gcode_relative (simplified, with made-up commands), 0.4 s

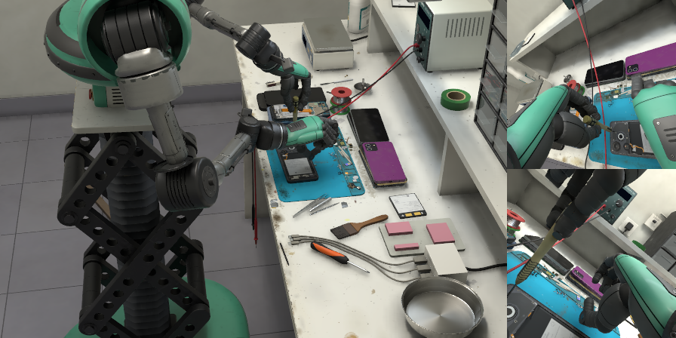R 427 52 814, 60 12 -79, 77 16 62, 15, tips 17 26 106, 17 68 108, 7 44 74, -10 40 66, -21 39 59. L 363 137 884, 1 -1 -100, -88 -48 -1, 6, tips 16 -36 124, 24 -57 125, 6 -58 125, -10 -42 60, -22 -41 54. Base. Camera 75 -1509 1888, 9 81 -58, 99 -12 -1

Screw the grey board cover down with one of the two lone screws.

T1 G91 G1 X0.0 Y0.0 Z0.0 A0.0 B0.0 C0.0 S15.0
T2 G91 G1 X-0.4 Y0.3 Z-0.3 A-0.1 B-0.1 C-36.9 S0.0
T2 M100 (thumb) 0.3 -1.6 -0.3
T2 M100 (index) -0.7 1.6 0.2
T2 M100 (middle) 0.0 1.7 0.1
T2 M100 (ring) 0.1 -0.1 -1.7
T2 M100 (little) 0.1 -0.8 -1.7
